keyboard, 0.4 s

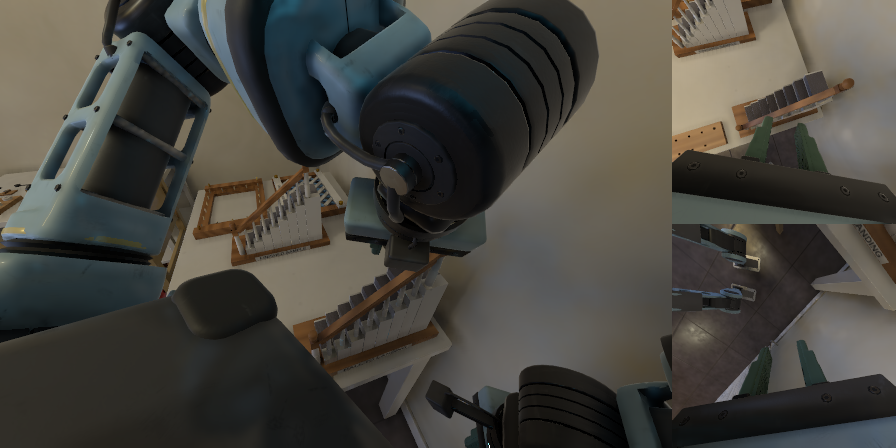R 197 456 38, 1 100 -1, 30 1 95, 34. L 75 206 214, 8 87 49, 98 2 -20, 30. Base. Head 44 38. Camera 607, 0 62 79, 100 0 0

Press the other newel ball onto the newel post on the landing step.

L> a1 s1
